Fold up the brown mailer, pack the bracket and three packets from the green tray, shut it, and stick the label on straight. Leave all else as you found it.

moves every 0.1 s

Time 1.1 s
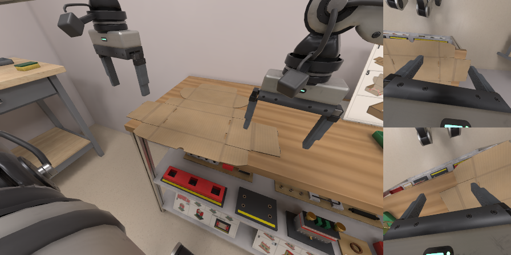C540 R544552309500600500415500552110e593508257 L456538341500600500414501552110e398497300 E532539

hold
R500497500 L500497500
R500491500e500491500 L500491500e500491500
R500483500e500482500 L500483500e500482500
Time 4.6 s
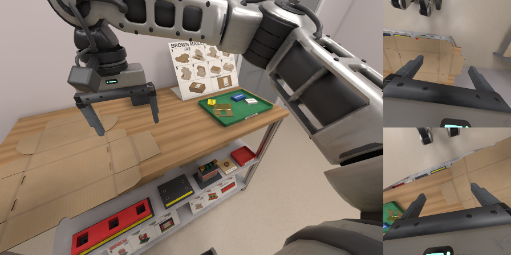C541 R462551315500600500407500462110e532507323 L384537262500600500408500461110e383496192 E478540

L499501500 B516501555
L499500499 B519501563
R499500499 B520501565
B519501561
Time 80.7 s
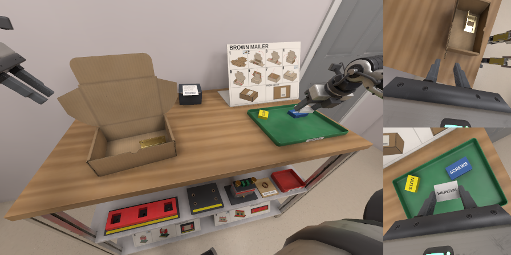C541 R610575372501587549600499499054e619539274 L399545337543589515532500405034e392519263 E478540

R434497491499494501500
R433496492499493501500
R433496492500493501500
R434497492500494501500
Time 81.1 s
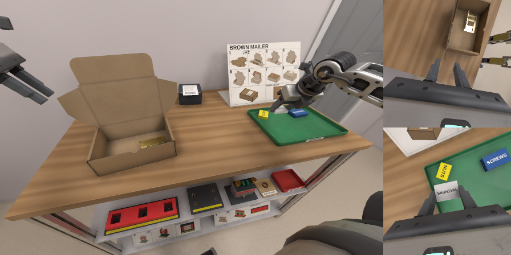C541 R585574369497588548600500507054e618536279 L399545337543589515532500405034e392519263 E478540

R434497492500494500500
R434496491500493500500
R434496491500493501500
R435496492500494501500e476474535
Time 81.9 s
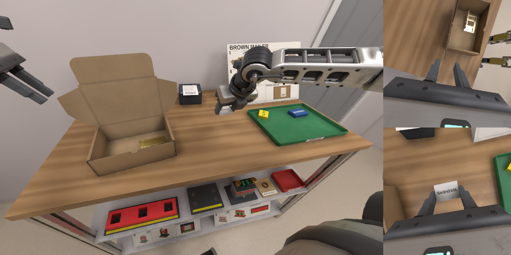C541 R525570361488587547597499525054e598517308 L399545337543589515532500405034e392519263 E478540

R435496490500494501500
R435498490500495500500e448483528
R436499488500497500500e443483524
R436500487e442486519
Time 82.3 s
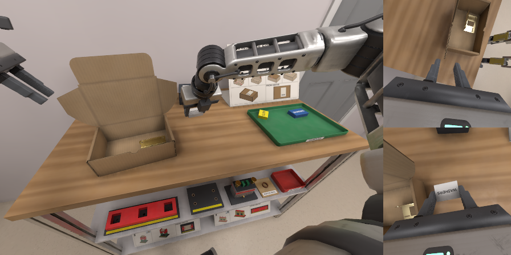C541 R497569356485588546595499532054e575510320 L399545337543589515532500405034e392519263 E478540

R436501486
R436502486
R436502485
R441502486
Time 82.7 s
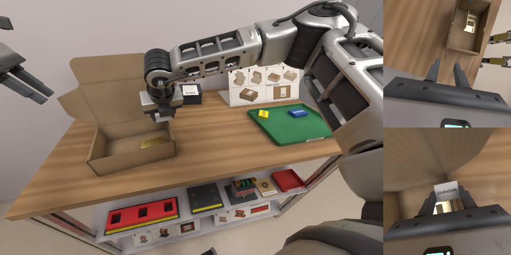C541 R469570350485588546595500532054e548508325 L399545337543589515532500405034e392519263 E478540

R463501491e464498497
Re488497498
hold
hold
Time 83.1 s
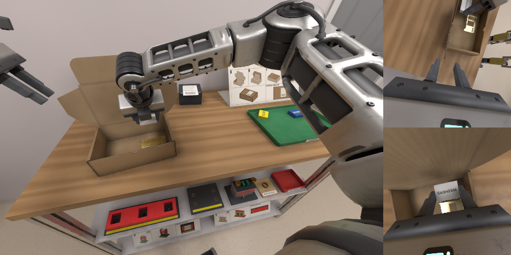C541 R460571348485588546595500532054e539508324 L399545337543589515532500405034e391519263 E478540

R500500500
hold
R500509500
R500527501
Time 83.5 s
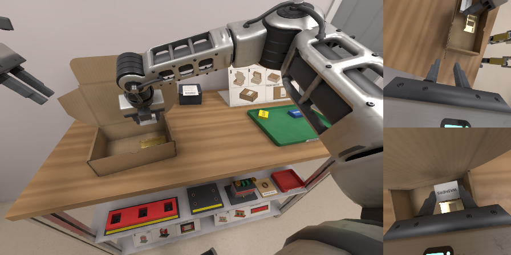C541 R460572348485588546595500532054e539508325 L399545337543589515532500405034e392519263 E478540

R500540501
R500541500
R500535500
R500527500
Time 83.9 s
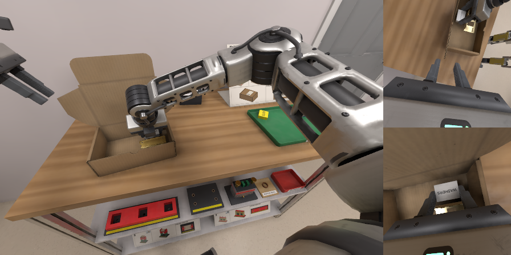C541 R460589348485588546595500532054e536517326 L399545337543589515532500405034e392519263 E478540

R500517500500500500512
hold
hold
hold
hold
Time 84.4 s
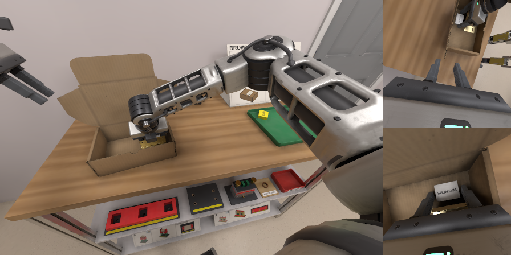C541 R460593348485588546595500532066e536519327 L399545337543589515532500405034e392519263 E478540

hold
R500472500e505482497
R502445501e512470495
R513442503e523470495
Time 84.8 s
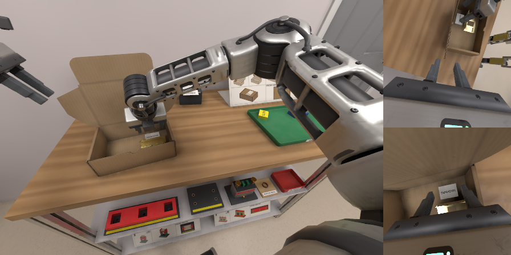C541 R461578348485587546595500532066e538513326 L399545337543589515532500405034e392519263 E478540

R529460506e534479497
R547479511e549490498
R560493514e561499496
R567500516e566504491
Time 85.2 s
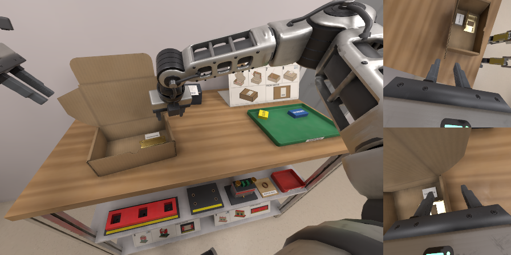C541 R479570352485587546595500532066e558508324 L399545337543589515532500405034e392519263 E478540

R567501516500501500535e565508486
R567502516e562512481
R567503516e558515476
R566505516e556518471
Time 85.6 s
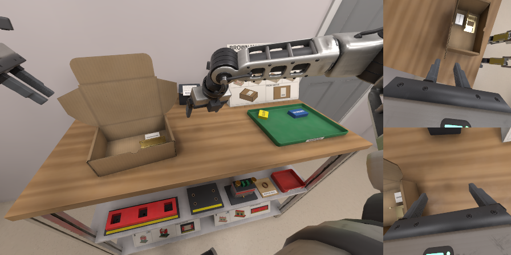C541 R511571360485587546595500531101e585512316 L399545337543589515532500405034e392519263 E478540

R566506516e550520468
R567507517500501500500
R566507517
R566507517500501499500
